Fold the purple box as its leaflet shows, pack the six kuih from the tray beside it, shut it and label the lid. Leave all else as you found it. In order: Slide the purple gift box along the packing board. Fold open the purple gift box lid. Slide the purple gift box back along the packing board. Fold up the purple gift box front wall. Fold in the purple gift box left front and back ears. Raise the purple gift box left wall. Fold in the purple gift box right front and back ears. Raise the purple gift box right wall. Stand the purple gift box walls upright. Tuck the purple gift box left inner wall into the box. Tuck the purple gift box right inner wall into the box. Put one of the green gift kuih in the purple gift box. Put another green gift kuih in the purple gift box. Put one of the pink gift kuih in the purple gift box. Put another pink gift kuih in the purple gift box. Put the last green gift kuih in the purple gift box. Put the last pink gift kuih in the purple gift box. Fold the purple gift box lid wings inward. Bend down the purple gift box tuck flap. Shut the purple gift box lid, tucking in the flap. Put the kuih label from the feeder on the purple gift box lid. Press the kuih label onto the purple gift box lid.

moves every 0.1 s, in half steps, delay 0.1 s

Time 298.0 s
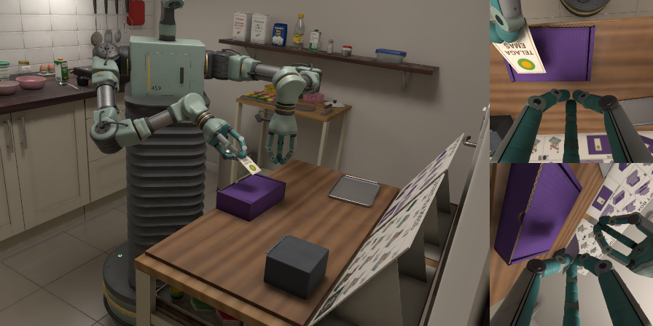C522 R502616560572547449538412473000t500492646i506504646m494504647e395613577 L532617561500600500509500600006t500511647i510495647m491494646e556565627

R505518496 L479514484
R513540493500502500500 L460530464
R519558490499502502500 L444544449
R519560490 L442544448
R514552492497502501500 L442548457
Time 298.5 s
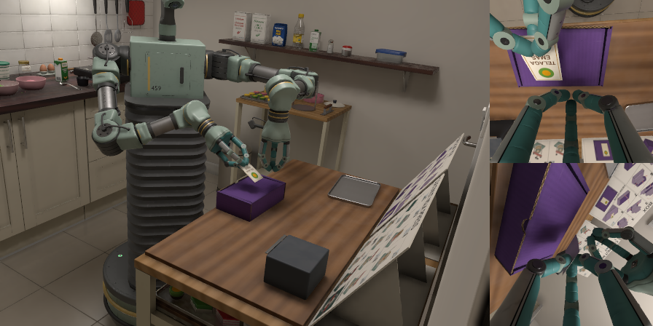C522 R505625558572547449539412473000t500492646i506504646m494504647e396617580 L525624553500600500509500600006t500511647i510495647m491494646e550568619

R508542498 L446550470
R499532502 L457546488
R494526506e494508503 L472534501
R490522506 L484526509
R492518507 L489522508
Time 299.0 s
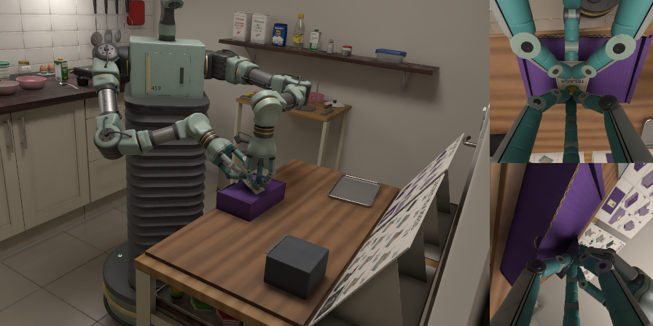C522 R506632558571547448539412474000t500492646i506504646m494504647e396620583 L517633550500600500509500600006t500511647i510495647m491494646e546573614

L492522507
L493520505
R497498501 L494514503
L494508503
L496506503
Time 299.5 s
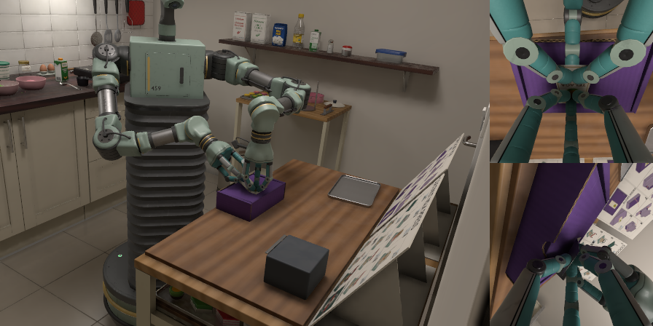C522 R505634558571547448539412474000t500492646i506504646m494504647e395621583 L516637551500600500509500600005t500510646i509495646m491494646e546576615

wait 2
Lm499500500
hold
Lt500501501
hold
Li502499501
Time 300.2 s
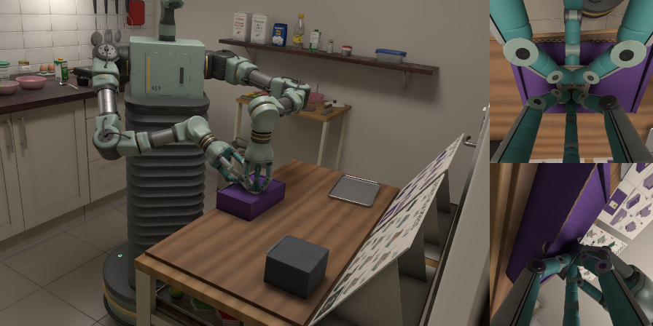C522 R505634558571547448539412474000t500491646i506504646m494504647e395621583 L515637551500600500509500600005t500510646i509495646m490494646e546576614

hold
Rt500505497i494496496m506496496
R497492501t500502499i498499499m502499499 Lt500502501
R497486501t500499500i501500500m499500500
R497484501t500498500i502501500m498501500 Li503499501
R496486503t500497500i503502500m497502500
R496490503t500497499i504503500m496503500
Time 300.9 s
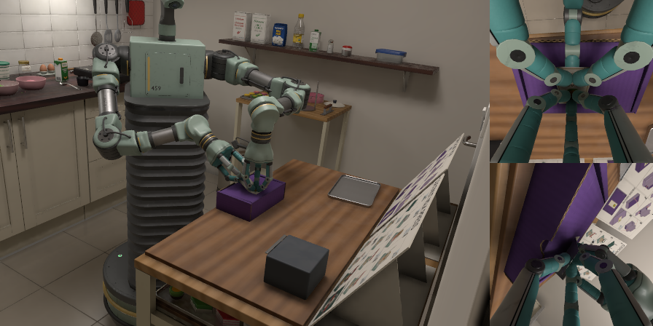C522 R505633558571547448539412474003t500489647i508504647m493504647e395621583 L515637551500600500509500600005t500510646i509495646m490495646e546576614

Rt500492499i508505500m492505500
Rt500493498
Rt500495498 Lt500502501
R493496505m497501500 L498506504
R490496506
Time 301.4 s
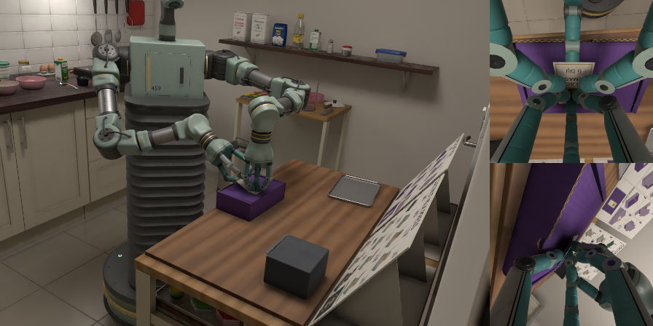C522 R505632558571547448539412474024t500476647i516509646m485509647e395620582 L515637551500600500509500600006t500511646i509495646m490495646e546576614

R489496508t500502499 L498506504m500500501
R488496509t500504499 Lt500502502
R486496508 Lt500502501
R487496507t500504499 Li501499501m499499501
R490496506t500503499
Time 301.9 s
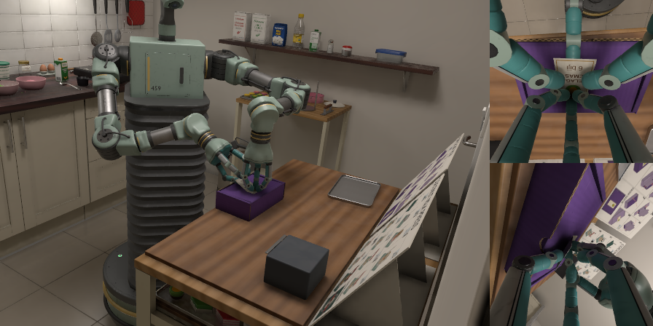C522 R504632559571547448539412474023t500478646i516510646m483509647e394621583 L515637551500600500509500600005t500511647i511495647m492496646e546576614

R489496508t500503499 Li500499501
R489498508
R486496508 Lm498499500
R479494513t500504499
R470490522
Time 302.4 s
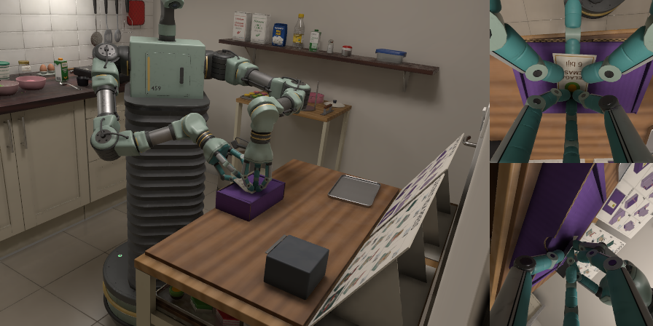C522 R502632560571547448539412474023t500479646i516510646m483509647e392622583 L515637551499600500509500600006t500511647i510495647m491495646e546576614

R462488527 Lm500499500
R462488527t500503499 Lm501500500
R472492517
R486496508
Lt500501501i500498501
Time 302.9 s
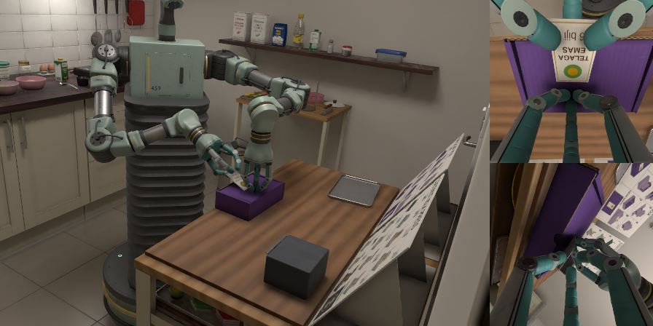C522 R496631565571547448539412474021t500482646i516510646m483509647e388624584 L515637551500600500509500600006t500511647i510495647m490495646e546577614

Rt500499500
Rt500498501 Lm500500501
hold
Rt500498501
Li500498500
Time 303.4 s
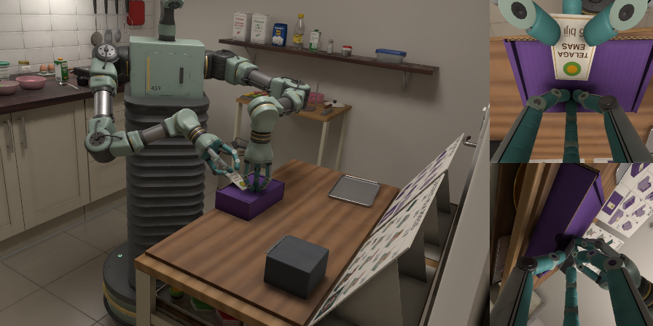C522 R496631565571547448539412474022t500481647i516510646m483509647e388625584 L515637551500600500509500600006t500511647i510495647m491495647e546577614

hold
hold
L503490504t500509500i507496500m492495500
R499494502 L507478504501500498500t500520500i514493500m482490500
R500486500e503486490 L519464506503500495500t500531499i521489500m472484499
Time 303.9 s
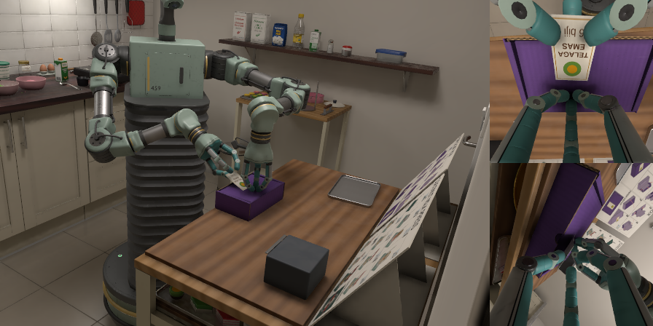C522 R496631565571547448539412474022t500480647i516510646m483509647e388625584 L515637551500600500509500600008t500513647i510493647m490494646e546576614

R504476497 L529460509504500493500t500526499i523487500m476486500
R511464492501498498500 L538464514505500491500t500522499i524487500m478487500
R522460485501496498500 L543472517505500491500t500521500i524487499m480488500
R533466473 L547480519503500490500t500523500i524486499m478488500
R542482466500496500500 L547484519503500490500t500525500i524486500m477487500
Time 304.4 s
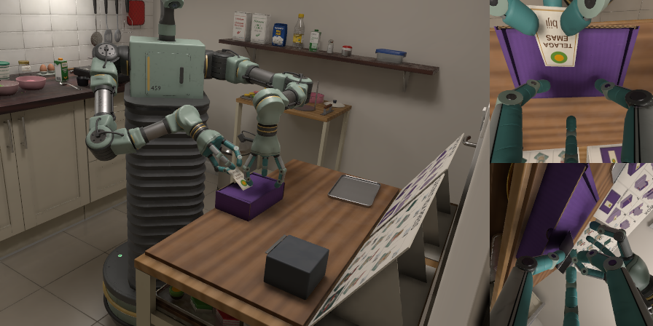C522 R498626563572547448538412474022t500480647i516510646m483509647e390621582 L522631552505600502509497600086t500552647i543475647m456474647e548571616

R539502467 L548486520503500490500t500523500i521488500m480489500
R531516473500496500500 L546484521505500491500t500513500
R513524489t500500499 L538486518504500493500
R498522499 L526490514503500495500t500501500
R489520508 L514492508
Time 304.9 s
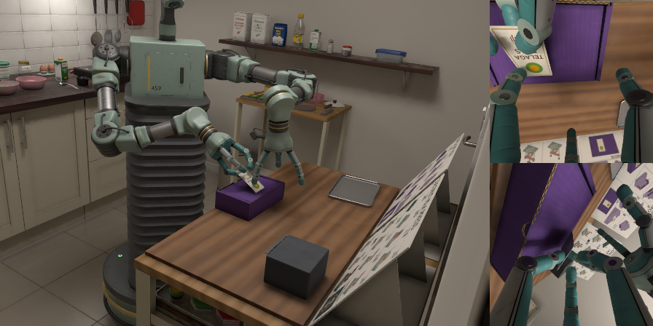C522 R506627557573547450539412474022t500480647i516510646m483509647e395617580 L533628556511599505509494599142t500582647i571459647m429459647e551569620

R486520508
R487520507 L499496502
R490518506t500499501
hold
R495504504
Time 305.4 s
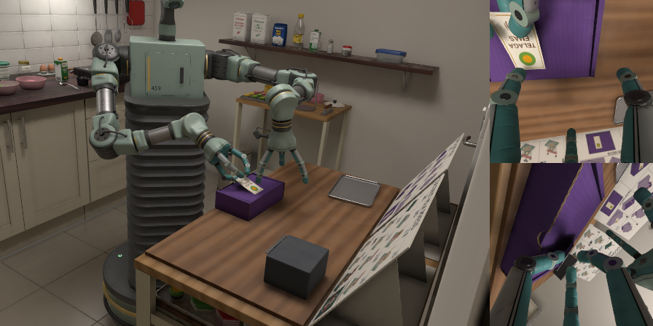C522 R504632558573547451539412475022t500480646i516510646m483509647e392620582 L535627557512599506509493599142t500583647i571459647m429459647e552568620

hold
Rt500501500
hold
hold
hold
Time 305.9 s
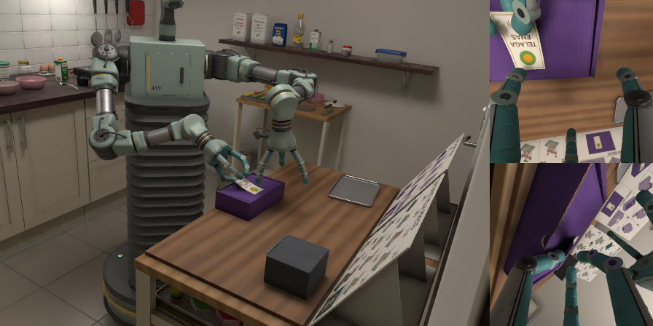C522 R503633558573547451539412475022t500480647i516510646m483509647e392621582 L535628557512599506509493599142t500583647i571459647m429459647e552568620

hold
L495494502
hold
hold
hold
L492514510
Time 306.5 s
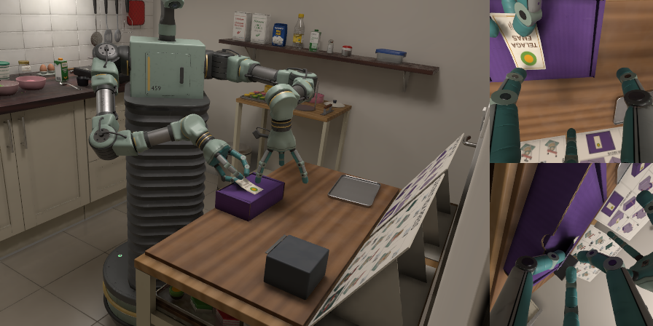C522 R503633558573547451539412475022t500480647i516510646m483509647e392621582 L535627557512599506508493599142t500583647i571459647m429459647e552568620

L488532514500502500500
L487540516
L489534512
L493522508
L495516504
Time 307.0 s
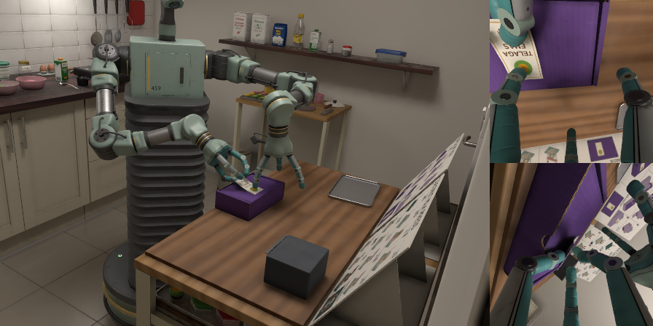C522 R503633558573547451539412475022t500480647i516510646m483509647e392621582 L533634559512599506509493599142t500583647i571459647m429459647e552572621

L497512501
Rt500500499 L497514501
hold
Rt500501499
Li499499500
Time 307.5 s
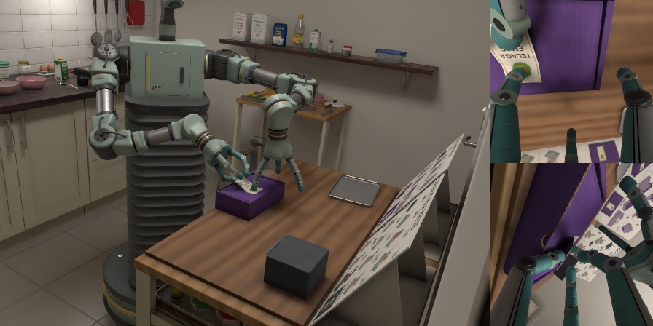C522 R503633558573547450539412475023t500479647i516510646m483509647e392621582 L533635559511599504510495599142t500583647i572459647m429459647e552573622

hold
hold
R496496503t500501500
R494496503 Li498499500
R493498505
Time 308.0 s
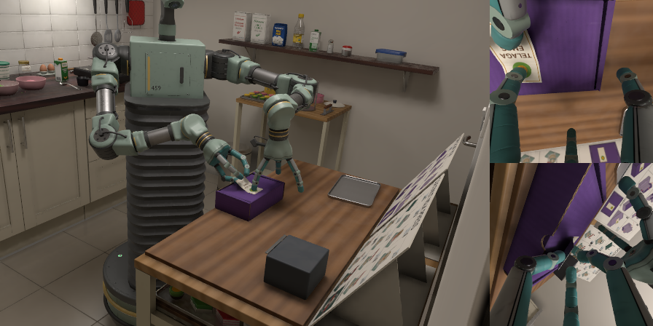C522 R503632558573547451539412475022t500480646i516510646m483509647e392621582 L533636559510599504510495599142t500583647i572460647m429459647e553573622

R490498506e494496494
R490498506
R491496504 Li498498501
R493498505
R493498505
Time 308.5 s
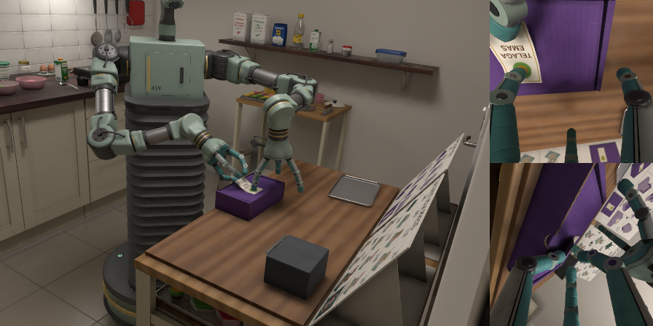C522 R502632559573547451539412475022t500481646i516510646m483509647e391621581 L533636559510599504510495599142t500583647i571460646m429459647e553574622

R493498505
R491496504
hold
hold
R497498501
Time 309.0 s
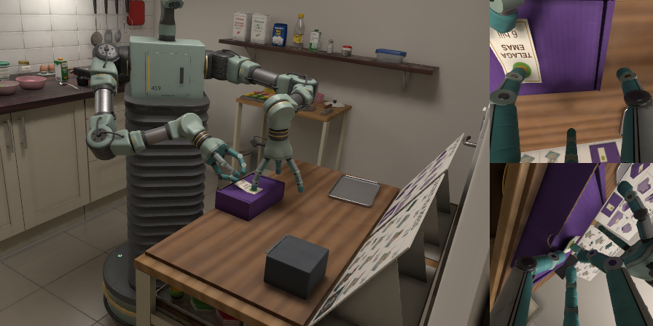C522 R501632560573547451539412475022t500481646i516510646m483509647e390621582 L533636559510599504510495599142t500583647i571459647m429459647e553574622

hold
hold
R490496506
R483494511
R475492516 Li497498501
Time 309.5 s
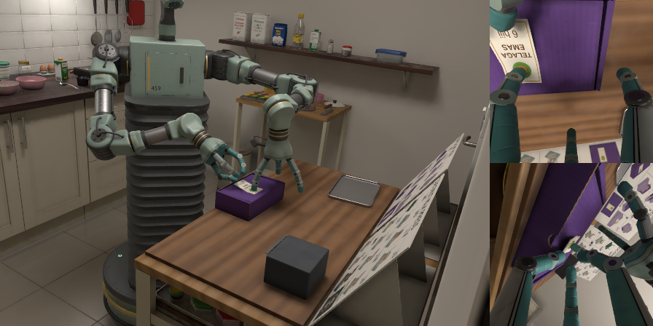C522 R500632561573547451539412475022t500481646i516510646m483509647e389622582 L533636559510599504510495599142t500583647i571459647m429459647e553574622

R473486515
R469464503
R465440485 L499506502504498493500i497497500
R460426457 L499496502
R458430431 L496484503
